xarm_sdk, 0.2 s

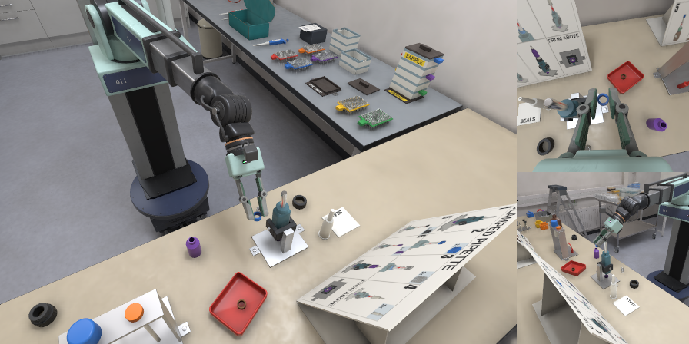R 841 82 174, 75 -12 -66, -15 -99 0, 19. Base. Camera 1156 -105 681, -59 35 -72, 49 87 3
arm.set_servo_cartesian([840.9, 81.7, 173.9, -180.0, -49.1, -8.8])
arm.set_gripper_position(171)
base.move(0.0, 0.0, 0.0)

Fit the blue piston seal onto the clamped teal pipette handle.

arm.set_servo_cartesian([840.3, 105.8, 231.9, -180.0, -49.1, -6.8])
arm.set_gripper_position(4)
